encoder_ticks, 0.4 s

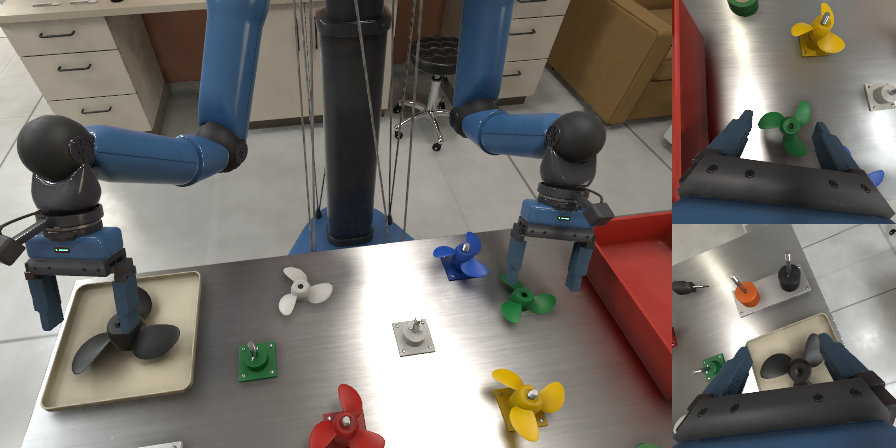R joints 31 25 107 11 -103 165, 576 -467 143, 51 -10 -86, -19 -98 0, 94. L joints 2 7 117 10 -94 165, 560 197 68, 51 -16 -84, -28 -96 0, 84. Torso joints 656. Camera 883 -177 631, -65 8 -75, 14 99 -1
2401,2333,3270,2169,879,3925,94,2076,2133,3385,2164,979,3921,84,656

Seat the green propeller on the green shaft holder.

2401,2333,3270,2169,879,3925,94,2070,2140,3359,2148,1010,3944,84,656
